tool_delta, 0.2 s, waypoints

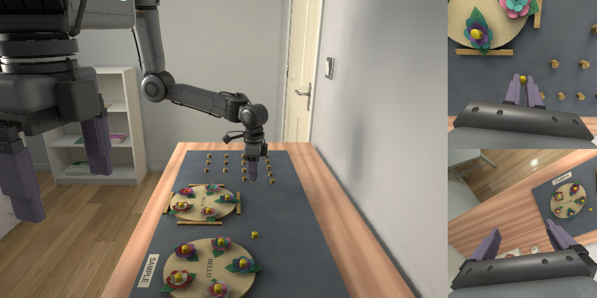R -174 157 297, 0 100 0, 30 0 96, 94. L 92 460 914, 0 100 0, 20 0 98, 14. Base. Camera 530, 0 37 93, 100 1 0

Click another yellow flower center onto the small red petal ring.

R501500500 L541485497500500500486 B500500500
